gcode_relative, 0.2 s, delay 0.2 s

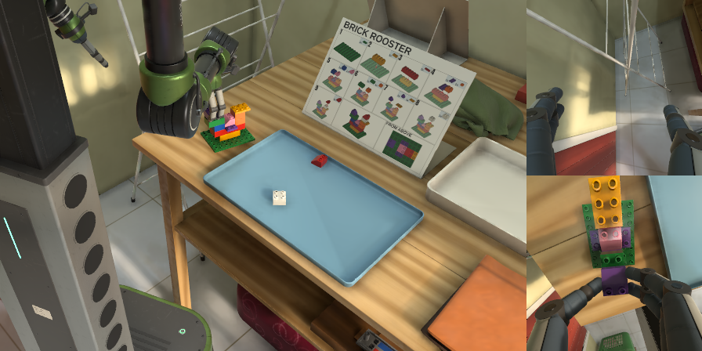R 432 -118 104, -1 -2 -100, -63 -77 3, 25, tips 0 -21 144, 12 22 146, -12 21 146. L 487 281 193, 66 10 -74, -42 -78 -47, 126, tips 0 75 145, 12 -74 147, -12 -74 147. Base. Camera -657 -661 951, 71 25 -66, 36 -93 4

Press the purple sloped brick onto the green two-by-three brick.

T1 G91 G1 X0.1 Y0.3 Z-4.3 A1.2 B-0.9 C0.1 S10.5
